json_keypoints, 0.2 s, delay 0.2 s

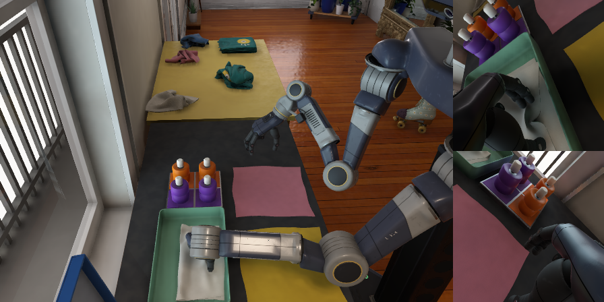R 403 -290 103, 0 0 -100, 99 16 0, 70, tips 15 4 124, 24 90 126, 6 89 125, -10 40 66, -22 39 59. L 600 93 20, 0 0 -100, -13 99 0, 52, tips 15 -13 124, 24 -80 125, 7 -81 125, -10 -41 66, -22 -39 60. Base. Camera 579 713 848, -4 -80 -60, -100 5 0
{"right": {"points": [403.4, -290.4, 223.3, 358.7, -297.4, 103.3, 448.0, -283.3, 103.2], "thumb": [14.7, 4.1, 124.2], "index": [23.7, 89.7, 125.6], "middle": [6.1, 89.4, 125.1], "ring": [-9.7, 40.4, 66.2], "little": [-21.5, 38.7, 59.3]}, "left": {"points": [599.8, 94.0, 139.6, 594.8, 129.4, 19.5, 604.2, 57.6, 19.7], "thumb": [14.8, -13.1, 124.0], "index": [23.9, -80.3, 125.1], "middle": [6.7, -80.6, 125.1], "ring": [-9.9, -40.7, 65.6], "little": [-21.6, -39.3, 59.6]}, "base": [0.0, 0.0, 0.000]}

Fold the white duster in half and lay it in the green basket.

{"right": {"points": [403.7, -290.4, 223.1, 359.1, -297.5, 103.2, 448.0, -283.5, 103.1], "thumb": [14.7, 3.9, 124.0], "middle": [6.0, 89.8, 125.0], "ring": [-9.8, 40.3, 65.5], "little": [-21.0, 39.5, 58.5]}, "left": {"points": [598.2, 94.0, 137.6, 590.9, 146.0, 17.5, 604.6, 41.4, 17.7], "thumb": [15.7, 4.1, 124.3], "index": [22.8, -98.4, 125.1], "middle": [5.7, -98.3, 125.0], "ring": [-9.9, -40.7, 64.8], "little": [-21.3, -39.4, 58.8]}, "base": [0.0, -0.1, 0.000]}
